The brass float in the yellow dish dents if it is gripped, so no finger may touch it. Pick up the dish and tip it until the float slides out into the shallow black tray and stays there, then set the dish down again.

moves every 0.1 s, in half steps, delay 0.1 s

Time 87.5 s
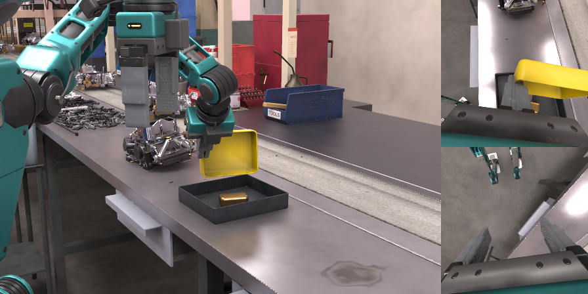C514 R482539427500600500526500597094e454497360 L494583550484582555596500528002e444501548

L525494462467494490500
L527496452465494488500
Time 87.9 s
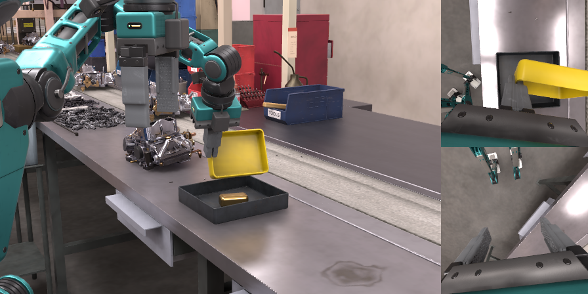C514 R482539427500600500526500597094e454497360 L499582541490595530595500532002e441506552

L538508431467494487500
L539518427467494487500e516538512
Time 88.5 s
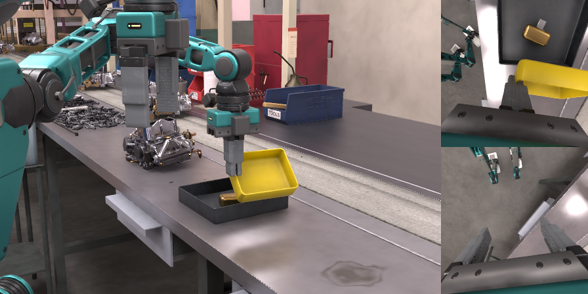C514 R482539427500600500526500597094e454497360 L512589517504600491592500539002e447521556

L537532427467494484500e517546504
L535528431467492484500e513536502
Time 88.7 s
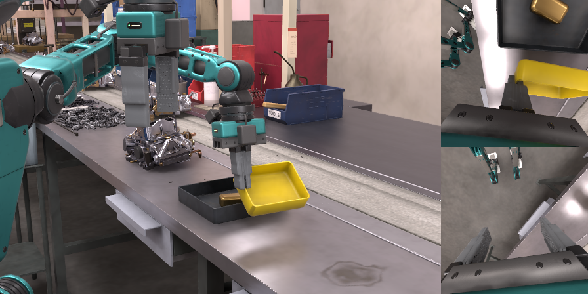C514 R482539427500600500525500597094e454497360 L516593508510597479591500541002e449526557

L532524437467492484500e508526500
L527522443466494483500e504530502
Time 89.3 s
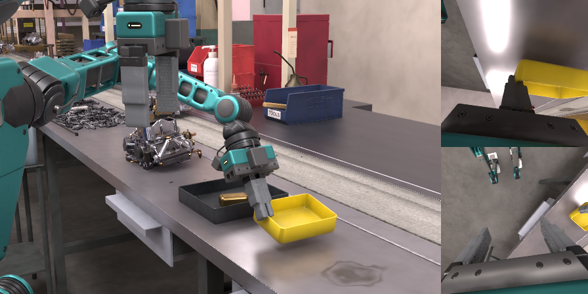C514 R482539427500600500526500597094e454497360 L525601491529579447588500548002e449537558

L505526490486496491500
L502518496493498495500
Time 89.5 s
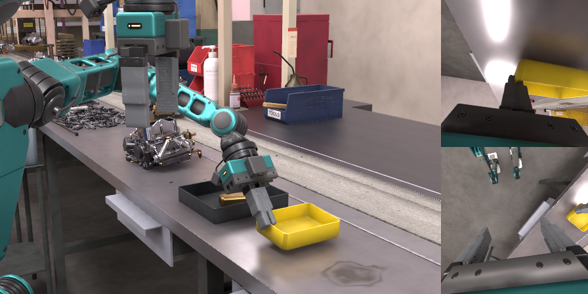C514 R482539427500600500526500597094e454497360 L526604489534574442587500549002e449537558

L500512500
hold
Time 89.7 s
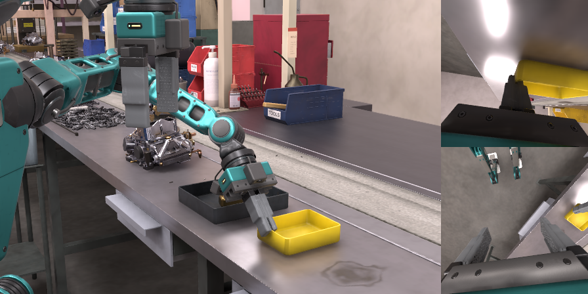C514 R482539427500600500526500597094e454497360 L526606489535572440587500550002e449537558

hold
hold
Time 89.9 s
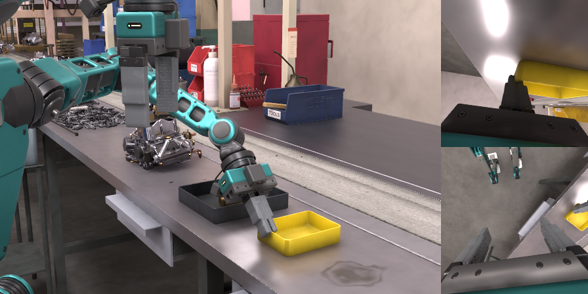C514 R482539427500600500526500597094e454497360 L526606489535572440587500550002e449537558

hold
L499502499
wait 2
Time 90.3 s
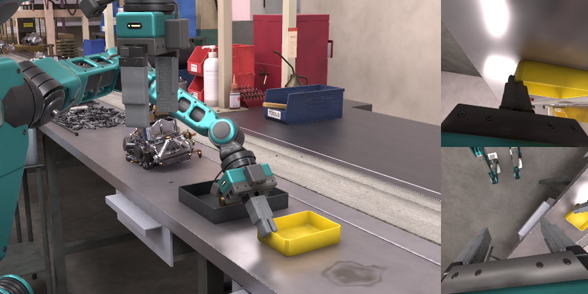C514 R482539427500600500526500597094e454497360 L526606489535572440587499550002e449537558

hold
L500504500499500501528
hold
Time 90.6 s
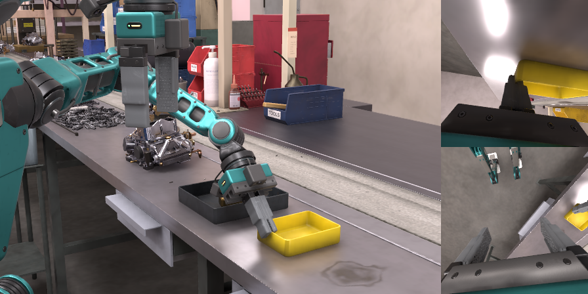C514 R482539427500600500526500597094e454497360 L526606489535572440587500550002e449537558

hold
hold
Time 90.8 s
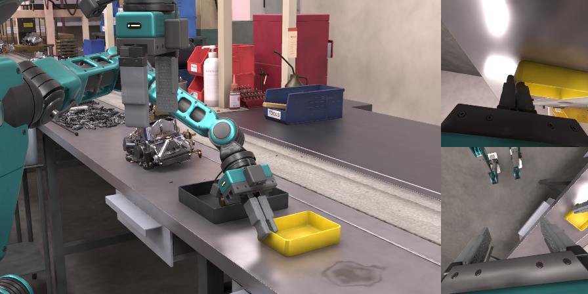C514 R482539427500600500526500597094e454497360 L526607489535572440587500550016e450537558

L500498500
hold
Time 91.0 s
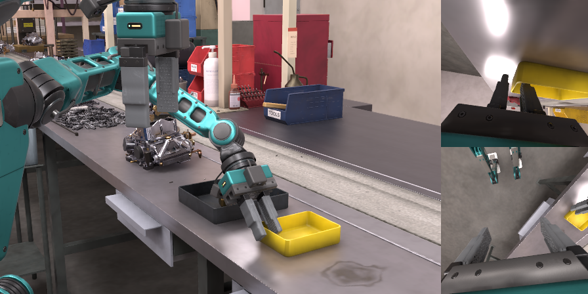C514 R482539427500600500526500597094e454497360 L526607489535572440587500550030e450537558

L500490500
L500474500
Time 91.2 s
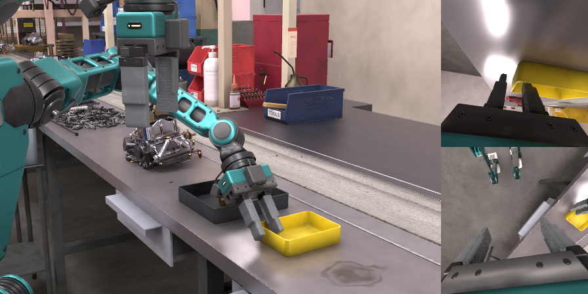C514 R482539427500600500526500597094e454497360 L526606489535572440587500550030e449537558

L499458501
L495444507
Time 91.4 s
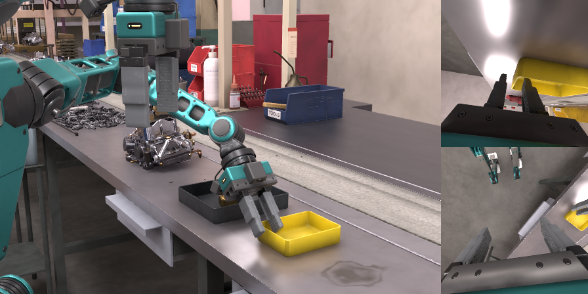C514 R482539427500600500526500597094e454497360 L526603489535572440587500550030e446543559

L492438512
L491438516
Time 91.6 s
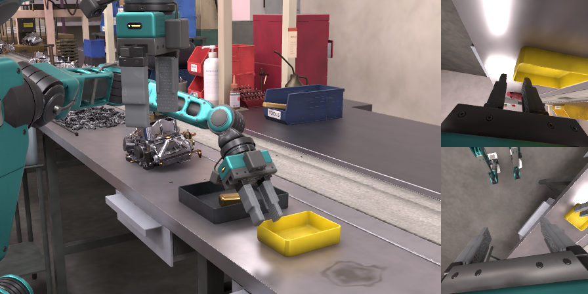C514 R482539427500600500526500597094e454497360 L525596490535572440587500550030e441551560

L491444516
L491454514
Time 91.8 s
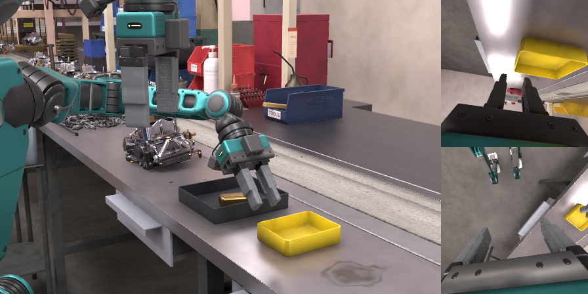C514 R482539427500600500526500597094e454497360 L524589492535572440586500550030e440554559

L495470510
L500488503
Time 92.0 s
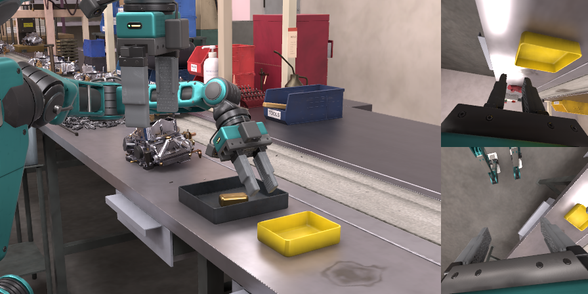C514 R482539427500600500526500597094e454497360 L523584493535572440586500550030e439556559

hold
L500500500
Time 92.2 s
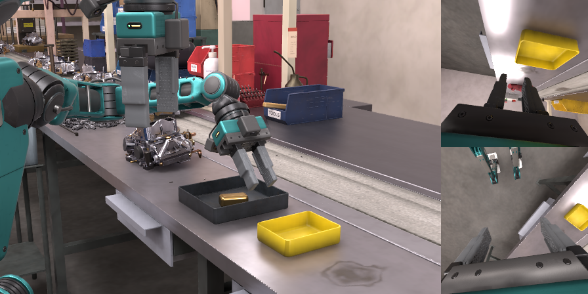C514 R482539427500600500526500597094e454497360 L523584494535572440587500550030e439555559

hold
hold
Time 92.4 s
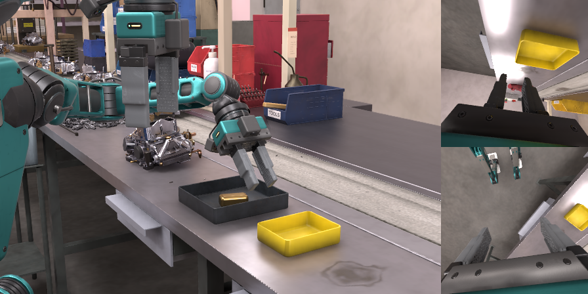C514 R482539427500600500526500597094e454497360 L523584494535572440587500550030e439555559

hold
hold
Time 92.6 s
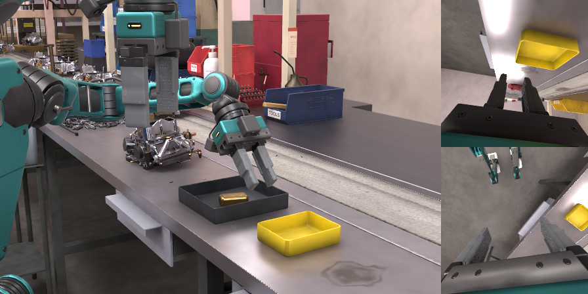C514 R482539427500600500526500597094e454497360 L523584494535572440587500550030e439555559

hold
hold
